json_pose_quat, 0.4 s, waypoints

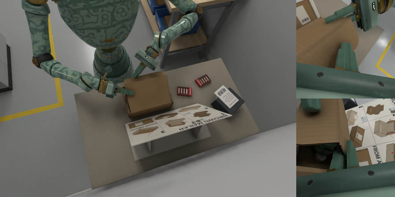R 492 27 132, 39 87 -30, 59 2 81, 6. L 416 72 149, 45 -74 -51, -85 -52 0, 0. Base. Camera 833 -50 946, -33 17 -93, 31 95 6
{"right": {"position": [0.492, 0.027, 0.132], "rotation": [0.040, -0.381, -0.712, -0.589], "gripper": 0.006}, "left": {"position": [0.416, 0.072, 0.149], "rotation": [0.243, 0.756, -0.426, 0.433], "gripper": 0.000}, "base": [0.000, 0.000, 0.000]}

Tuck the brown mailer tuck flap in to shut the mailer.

{"right": {"position": [0.487, 0.028, 0.127], "rotation": [0.016, -0.360, -0.710, -0.606], "gripper": 0.000}, "left": {"position": [0.431, 0.075, 0.116], "rotation": [0.239, 0.760, -0.392, 0.459]}}
